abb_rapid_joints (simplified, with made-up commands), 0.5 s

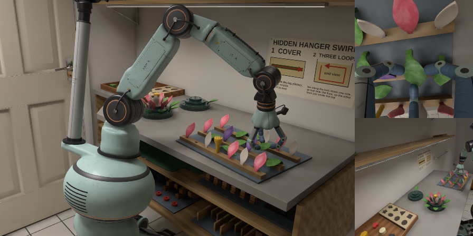R joints 73 22 99 23 54 59, 178 -472 56, 15 -1 -99, -80 -59 -11, 40, tips 0 -27 133, 25 14 132, -24 14 133. Torso joints 167. Base. Camera -830 -818 499, 77 55 -32, 59 -81 2
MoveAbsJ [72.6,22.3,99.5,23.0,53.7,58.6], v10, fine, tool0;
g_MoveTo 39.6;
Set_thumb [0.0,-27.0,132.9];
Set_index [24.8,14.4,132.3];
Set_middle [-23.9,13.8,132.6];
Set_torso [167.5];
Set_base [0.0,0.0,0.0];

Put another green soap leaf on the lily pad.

MoveAbsJ [72.5,20.5,98.8,22.3,56.0,59.8], v40, fine, tool0;
g_MoveTo 24.9;
Set_thumb [0.0,-22.2,130.8];
Set_index [19.6,11.0,129.6];
Set_middle [-18.7,11.7,129.9];
Set_base [0.0,0.2,0.0];
